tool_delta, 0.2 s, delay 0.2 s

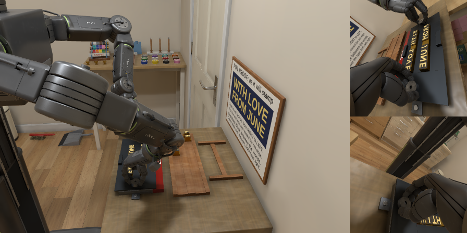R -118 520 566, -3 100 1, -95 -3 31, 19, tips 14 24 104, 20 55 105, 5 55 104, -8 33 50, -17 33 46. L -142 521 803, 2 100 -1, -67 2 74, 18, tips 13 -23 104, 20 -54 105, 5 -54 105, -8 -34 51, -18 -33 46. Base. Camera 555, 0 47 88, 100 0 0

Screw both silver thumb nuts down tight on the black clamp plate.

R502501500499496620485t502523491i498490497m500491496r500500499l500500498 L500499499502503590485t502475491i499510497m500512495r499499497l500499497 B500500500
